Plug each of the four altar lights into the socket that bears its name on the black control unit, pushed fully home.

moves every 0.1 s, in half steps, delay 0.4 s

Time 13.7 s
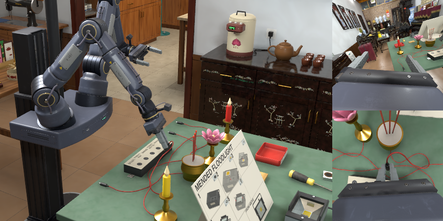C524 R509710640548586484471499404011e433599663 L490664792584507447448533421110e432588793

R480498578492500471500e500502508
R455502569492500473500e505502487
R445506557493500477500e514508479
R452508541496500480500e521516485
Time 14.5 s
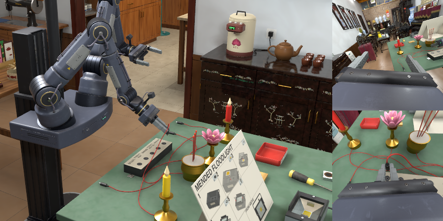C524 R506711675579556475470499405011e437604680 L490664792584507447448533421110e432588793

hold
hold
hold
hold
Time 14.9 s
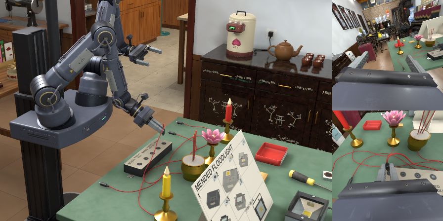C524 R504713677581553474470500405011e440606678 L490664792584507447448533421110e432588793

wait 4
R497500497
hold
hold
hold
R498504498500500498500e509508494
R499512496e518518488
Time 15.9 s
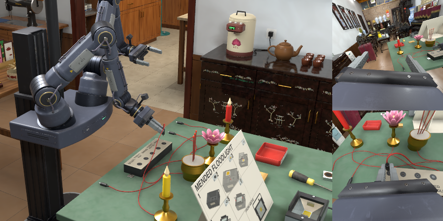C524 R504713677581553474470500405011e440607678 L490664792584507447448533421110e432588793

R501522496499500496500e526528480
R501528494e533536472
R501526494e528532478
R499524496e523528483
R498520500e519526486
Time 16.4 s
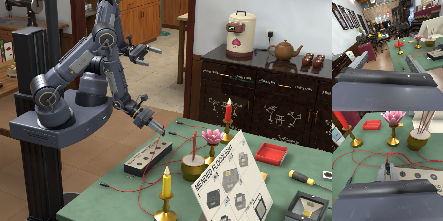C524 R504715677581552474470500405011e444610675 L490664792584507447448533421110e432588793

R498516500e516522486
R498516498e515522484
R497518497e515524484
R497518497e513522483
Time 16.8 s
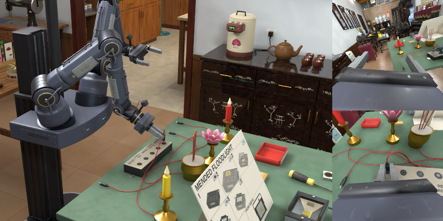C524 R504721676582551474470500405011e449616671 L490664792584507447448533421110e432588793

R497520497e511520483
Re506512491
hold
R495512497501500504500 L498498498
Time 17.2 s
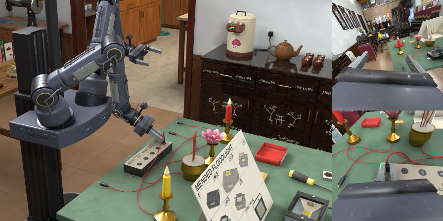C524 R504723676583550474470500405011e451619668 L490664792584507447448533421110e432588793

hold
hold
R495506497e501502487
R495500497e500500480
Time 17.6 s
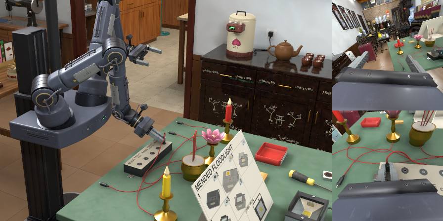C524 R505724676583549474470500405011e452621666 L490664792584507447448533421110e432588793

R495498497e500500480
R495496497e498500482
R495494497e498500490
hold
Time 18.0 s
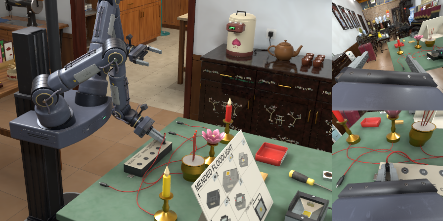C524 R505724676583550474470500405011e453621664 L490664792584507447448533421110e432588793

hold
hold
R495494497500502498517
hold
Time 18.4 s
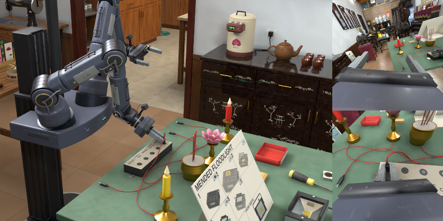C524 R505724676582551475470500404011e452621662 L490664792584507447448533421110e432588792

hold
hold
R498498500
hold
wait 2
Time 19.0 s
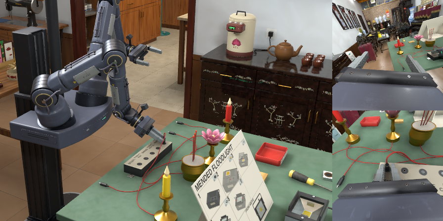C524 R504723676582551474470500405028e452621662 L490664792584507447448533421110e432588793

R492496500501500504500
R486492501504500509503
R480484504507500515500
R476474503509502521500
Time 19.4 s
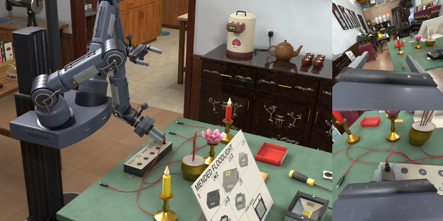C524 R504723676582551474470500405028e452621662 L490664792584507447448533421110e432588793

R473460498510504527500
R474448491513504530500
R473448481513502532500
R471452469513502534500
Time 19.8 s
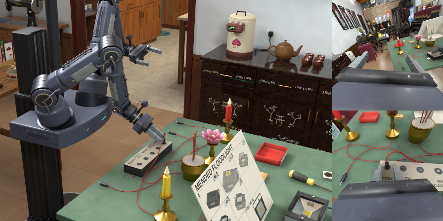C524 R501720677576560476469501405028e447614659 L490664792584507447448533421110e432588793

R466466454515502534500
R459478441515504532500
R451492433515504532500
R446498428515502534500
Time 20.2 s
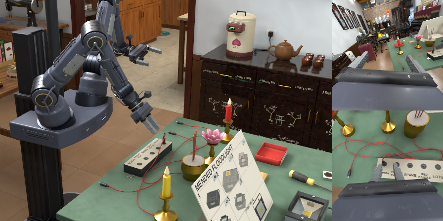C524 R496711674561576480467501406031e435602653 L490664792584507447448533421110e432588793

R445502426513502534500
R445502426513502534500
R446502428513502534500
R446500428513502532500
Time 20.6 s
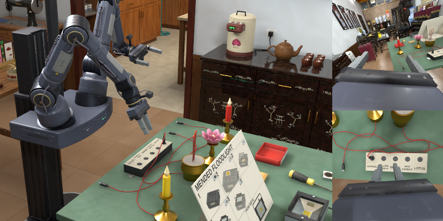C524 R485707659538592489463504407031e418595638 L490664792584507447448533421110e432588793

R444500428513502532500
R443498426513502534500
R446498428513502534500
R446498428513502534500
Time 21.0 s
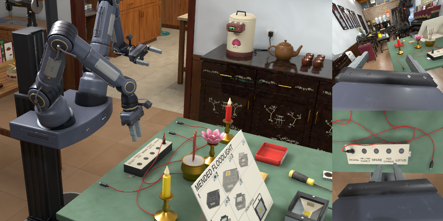C524 R474707643514599498460504408031e410598624 L490664792584507447448533421110e432588793

R448502431513502532500
R448506431513502532500
R452518437513502532500
R457530442513502532500
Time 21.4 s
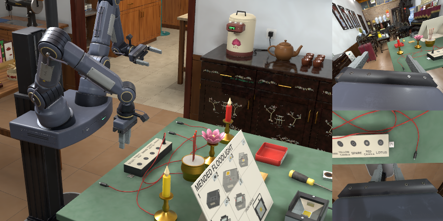C524 R462707627489599509458503409031e406602616 L490664792584507447448533421110e432588793

R460538449513502532500
R466544454510502528500
R472540465507502523500
R480530476505502515500
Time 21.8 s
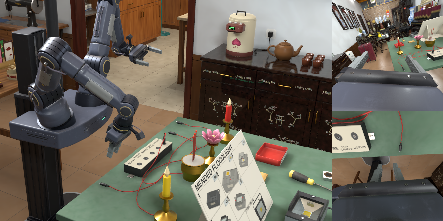C524 R452711613466592519456502410031e410611608 L490664792584507447448533421110e432588793

R489520486504500509500
R495512495501500504500
hold
hold
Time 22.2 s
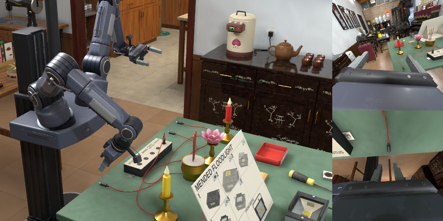C524 R447719604451583526454501411031e416622603 L490664792584507447448533421110e432588793

hold
hold
hold
hold
hold
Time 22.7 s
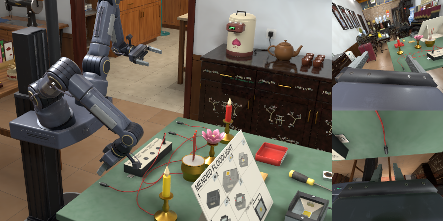C524 R446721604449582527454500411031e417623602 L490664792584507447448533421110e432588793

R498500502
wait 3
R500506500
R502516500
R503530497500498500500
R503542497
R504546499
R502544500
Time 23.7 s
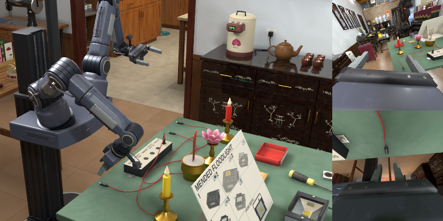C524 R446721604449582527454500411031e417624602 L490664792584507447448533421110e432588793

R500532500
R498524500
R498514500
R498506500
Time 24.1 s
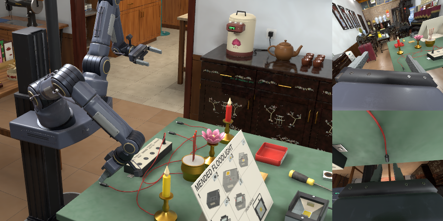C524 R447730604449582526455500411031e421630601 L490664792584507447448533421110e432588793

R498502500
hold
hold
R498500500500500500469
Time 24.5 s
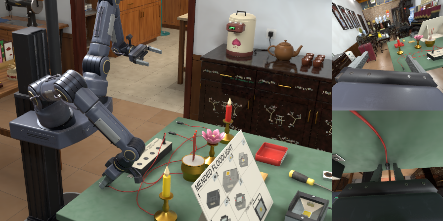C524 R448736603449582526455500411031e422634600 L490664792584507447448533421110e432588793

hold
hold
hold
hold
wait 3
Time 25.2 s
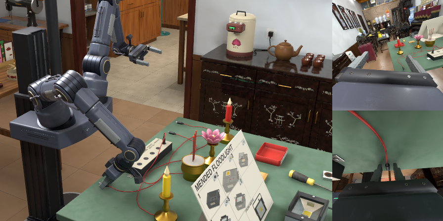C524 R448736603449582526455500411021e422634600 L490664792584507447448533421110e432588793

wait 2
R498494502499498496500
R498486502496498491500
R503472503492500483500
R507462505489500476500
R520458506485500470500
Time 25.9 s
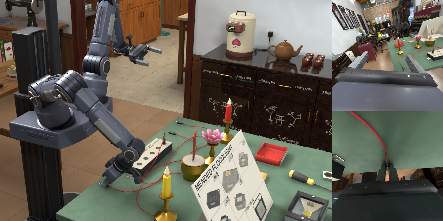C524 R448736603449582526455500411011e422634600 L490664792584507447448533421110e432588793

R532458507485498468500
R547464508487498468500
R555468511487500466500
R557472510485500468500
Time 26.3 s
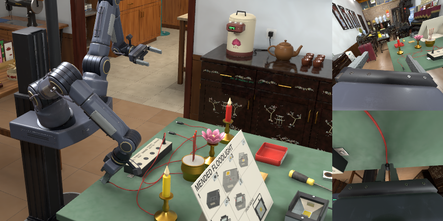C524 R449731604458588521456500410012e417625601 L490664792584507447448533421110e432588793

R560472512485498466500
R560472512485498466500
R559470510485498466500
R562468511485498466500
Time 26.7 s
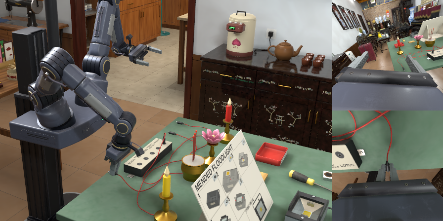C524 R460722606484598509456501410011e410613607 L490664792584507447448533421110e432588793

R558470514485500466500
R553474519485500466500
R547478527485498466500
R537486537485498468500
